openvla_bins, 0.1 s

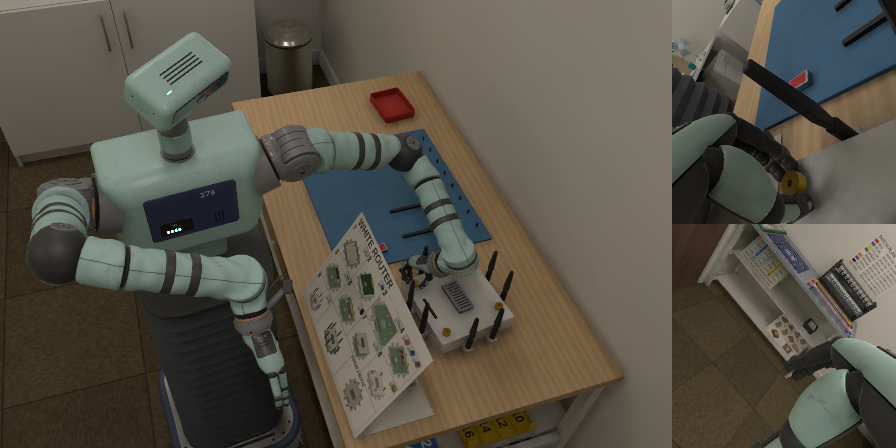R -111 276 1169, -2 67 74, 38 69 -61, 81, tips 13 -10 103, 18 89 104, 3 90 105. L 204 148 1679, -8 71 70, 78 48 -40, 22, tips 13 -22 104, 18 -56 105, 3 -57 105. Base. Camera 1405, 2 -67 -74

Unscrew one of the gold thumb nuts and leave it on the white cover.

128 128 128 128 128 128 255 128 128 128 128 128 128 128 128 128 128 128 128 128 128 128 90 128 128 128 128 128 128 128 128 128 128 128 128
